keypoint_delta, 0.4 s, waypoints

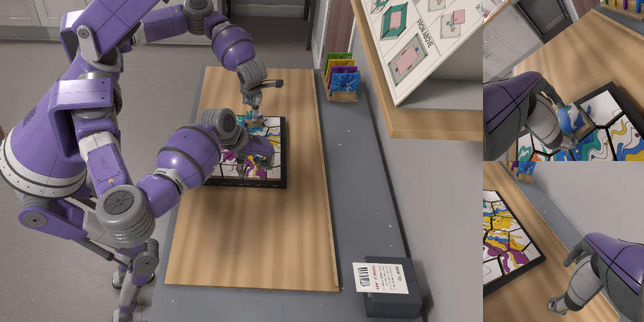R 40 838 842, 1 100 -1, 93 0 37, 41, tips 15 9 125, 15 85 125, 6 44 74, -10 41 66. L 45 921 1186, 0 99 -13, 2 -13 -99, 32, tips 15 -14 125, 15 -75 125, 6 -45 62, -10 -43 56. Base. Camera 986, 0 69 72, 100 0 0

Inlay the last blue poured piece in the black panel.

R499497485503500505494500503t500500500i500500500m500500500r500500500 L500509498500502515500498486t501487499i501511498m500500500r500500500 B500500500
